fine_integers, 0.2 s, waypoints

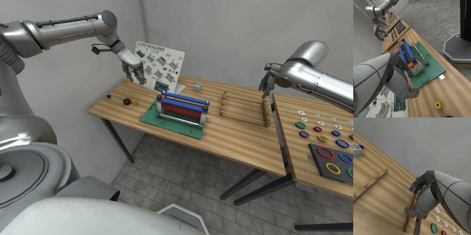R 757 -196 181, 0 0 -100, 100 0 0, 50, tips 13 18 134, 25 84 135, 6 84 135, -11 84 131. L 598 434 201, 8 8 -99, -2 100 8, 25, tips 14 -22 134, 16 -79 135, 7 -47 80, -11 -44 71. Base. Camera 131 29 541, 64 24 -73, 35 -94 0
75740,-19614,18100,-22214,-22198,18,4964,1323,1788,13382,2467,8355,13548,623,8390,13540,-1102,8400,13135,59756,43430,20084,-270,30628,1259,2454,1394,-2210,13357,1604,-7870,13530,719,-4697,8006,-1073,-4352,7103,0,0,0

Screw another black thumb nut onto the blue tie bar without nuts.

75742,-19588,18103,-22228,-22210,4,4959,1277,1716,13383,2469,8343,13548,621,8396,13538,-1099,8372,13121,59907,47326,20031,-2635,30312,1534,2424,1362,-2225,13355,1598,-7922,13532,716,-4707,8027,-1073,-4372,7070,1,-2,1
